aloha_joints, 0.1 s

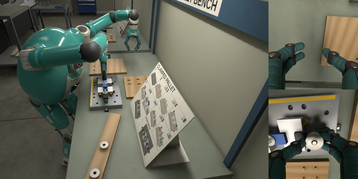R joints 125 30 -78 115 102 -82 -4, 307 68 92, 0 1 -100, -43 90 0, 26, tips 0 -21 145, 12 22 146, -12 21 146. L joints 92 96 -48 114 -71 102 -109, 418 345 175, -1 0 -100, -90 -44 1, 36, tips 0 28 146, 12 -26 146, -12 -26 147. Torso joints 417. Base. Camera 769 -869 663, -21 80 -56, 96 28 3
[1.598, 1.674, -0.836, 1.981, -1.246, 1.779, -1.903, 0.29, 0.000, 0.028, 0.146, 0.012, -0.026, 0.146, -0.012, -0.026, 0.147, 2.180, 0.522, -1.368, 2.011, 1.788, -1.431, -0.071, 0.20, 0.000, -0.021, 0.145, 0.012, 0.022, 0.146, -0.012, 0.021, 0.146, 0.417, 0.000, 0.000, 0.000]

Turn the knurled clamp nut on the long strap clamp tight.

[1.600, 1.675, -0.835, 1.981, -1.246, 1.781, -1.902, 0.29, 0.000, 0.028, 0.146, 0.012, -0.026, 0.146, -0.012, -0.026, 0.147, 2.209, 0.533, -1.397, 2.016, 1.810, -1.395, 0.427, 0.09, 0.000, -0.004, 0.138, 0.012, 0.007, 0.141, -0.012, 0.007, 0.142, 0.417, 0.000, 0.000, 0.000]
